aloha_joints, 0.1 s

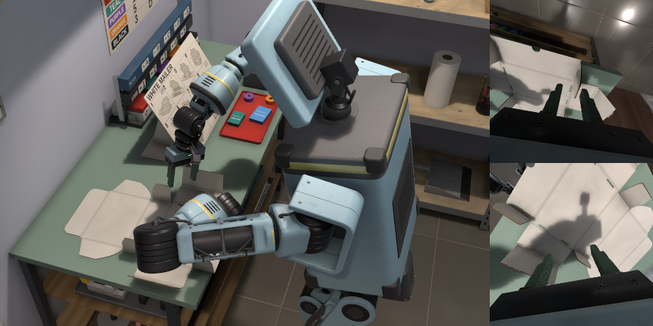R joints 112 19 -118 91 -83 53 -77, 499 -48 132, 9 18 -98, 55 81 20, 70. L joints 109 36 -127 138 -135 68 -61, 331 149 97, 33 -5 -94, -7 99 -8, 34. Torso joints 490. Base. Camera -147 1141 1447, 26 -69 -68, -94 -35 1
[1.897, 0.633, -2.219, 2.400, -2.359, 1.191, -1.067, 0.31, 1.961, 0.331, -2.065, 1.590, -1.451, 0.919, -1.349, 0.64, 0.490, 0.000, 0.000, 0.000]

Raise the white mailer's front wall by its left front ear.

[1.786, 0.653, -2.239, 2.398, -2.577, 1.268, -1.018, 0.31, 1.963, 0.331, -2.064, 1.592, -1.451, 0.919, -1.348, 0.64, 0.490, 0.000, 0.000, 0.000]
